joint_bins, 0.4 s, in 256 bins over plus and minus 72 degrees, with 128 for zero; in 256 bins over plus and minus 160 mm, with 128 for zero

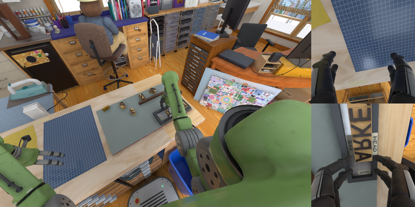R joints 14 -18 83 45 62 -151 -135, 466 -301 64, -7 0 -100, -100 -5 7, 56, tips 18 -36 147, 18 36 147, -18 35 146, -18 -35 147. L joints 28 -21 85 52 65 -154 117, 435 385 95, 2 1 -100, -18 -98 -1, 126, tips 18 74 147, 18 -74 147, -18 -74 147, -18 74 147. Torso joints 776. Base. Head -26 51. Camera 101 -33 697, 56 -27 -78, -44 -90 0

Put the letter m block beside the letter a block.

133 153 126 102 128 146 169 114 128 128 128 128 128 128 128 128 128 128 128 128 128 128 128 128 128 128 128 255 128 128 128 128 128 128 128 128 128 128 128 128 128 128 128 128 128 128
